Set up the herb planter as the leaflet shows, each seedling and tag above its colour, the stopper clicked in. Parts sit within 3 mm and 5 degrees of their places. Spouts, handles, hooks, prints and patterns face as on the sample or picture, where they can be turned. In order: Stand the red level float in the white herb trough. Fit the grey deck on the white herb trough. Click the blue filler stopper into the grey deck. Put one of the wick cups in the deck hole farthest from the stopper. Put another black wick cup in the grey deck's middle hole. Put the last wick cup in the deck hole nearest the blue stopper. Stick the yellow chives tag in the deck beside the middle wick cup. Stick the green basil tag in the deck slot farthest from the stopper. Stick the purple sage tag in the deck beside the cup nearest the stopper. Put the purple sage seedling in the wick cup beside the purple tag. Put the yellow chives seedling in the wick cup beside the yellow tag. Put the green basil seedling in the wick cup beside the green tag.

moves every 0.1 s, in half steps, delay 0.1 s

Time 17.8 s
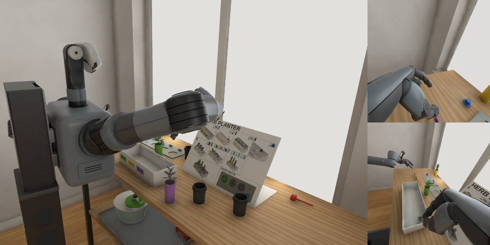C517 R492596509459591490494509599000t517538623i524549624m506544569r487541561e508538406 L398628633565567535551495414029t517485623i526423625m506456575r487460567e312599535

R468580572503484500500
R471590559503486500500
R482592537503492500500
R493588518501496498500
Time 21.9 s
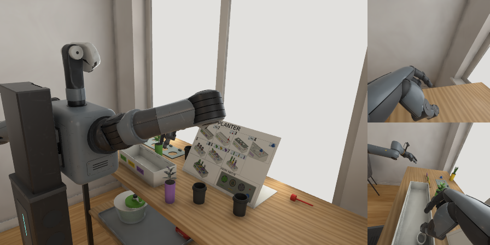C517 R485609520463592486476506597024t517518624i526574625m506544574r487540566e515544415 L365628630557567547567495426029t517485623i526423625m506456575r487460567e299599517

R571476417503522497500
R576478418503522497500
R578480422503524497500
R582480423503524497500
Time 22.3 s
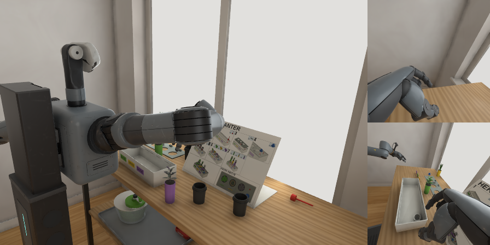C517 R501604502463593495494502600030t517515624i526578625m506544575r487540566e502551394 L365628630557567547567495426029t517485623i526423625m506456575r487460567e299599516

R585482427503524497500e447528447
R587486430502524499500e456530458
R591488434502524496500
R594490442502524496500
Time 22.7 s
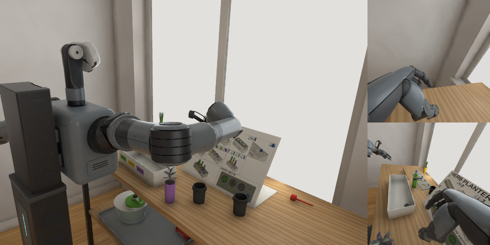C517 R519600487465594505512500599030t517515624i526578625m506544575r487540566e492556384 L365628629557567547567495426029t517485623i526423625m506456575r487460567e299600516

R598490447503524497500
R599494451503524497500
R601498457505526496500e505504503
R605502464505526496500
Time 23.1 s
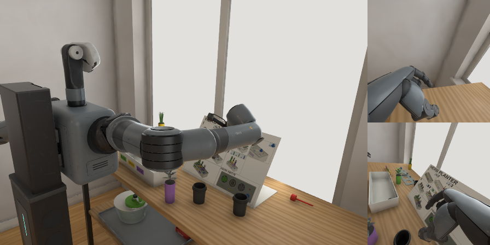C517 R540598476468594513530497595030t517515624i526578625m506544575r487540566e490557383 L365628630557567547567495426029t517485623i526423625m506456575r487460567e299599516

R607504470505526496500
R606508476502526496500
R607514483502524496500
R606518489505524496500
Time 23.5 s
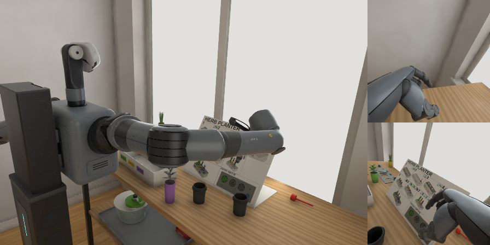C517 R563600470474594522547493588030t517515624i526578625m506544575r487540566e496554388 L365628629557567547567495426029t517485623i526423625m506456575r487460567e299599516

R607524493505526496500
R607528499503526495500
R605534506503524495500
R603540510505522496500
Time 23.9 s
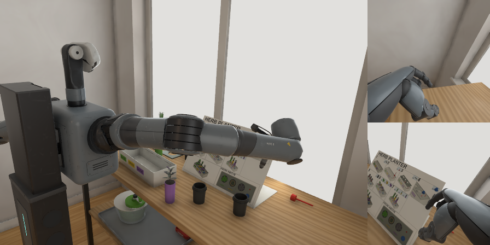C517 R586605469480594529562489578030t517515624i526578625m506544575r487540566e506551398 L365628629557567547567495426029t517485623i526423625m506456575r487460567e299599516

R598550511503522497500e551514564
R594560511502522496500
R587572512503522497500
R580576513505520496500
